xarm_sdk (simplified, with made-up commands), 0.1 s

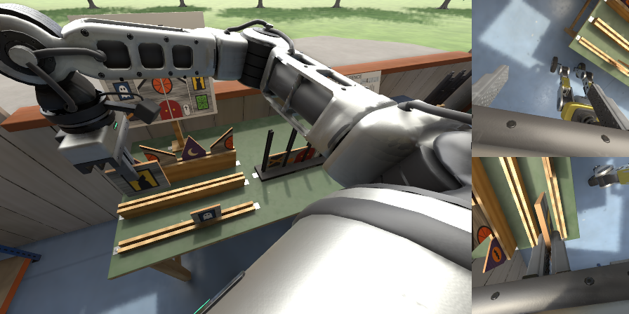R 379 3 302, 0 0 -100, -95 32 0, 5. L 401 331 559, 0 0 -100, 0 -100 0, 110. Base. Head -37 47. Camera 104 -48 550, 55 -41 -73, -60 -80 0
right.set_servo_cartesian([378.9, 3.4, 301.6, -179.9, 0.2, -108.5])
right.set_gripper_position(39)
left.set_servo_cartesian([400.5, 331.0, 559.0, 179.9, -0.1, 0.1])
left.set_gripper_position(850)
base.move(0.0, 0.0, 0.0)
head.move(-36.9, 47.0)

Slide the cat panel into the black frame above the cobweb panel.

right.set_servo_cartesian([370.4, -51.9, 315.2, -180.1, -0.3, -108.5])
right.set_gripper_position(0)
left.set_servo_cartesian([400.6, 330.7, 559.4, 180.0, -0.1, 0.1])
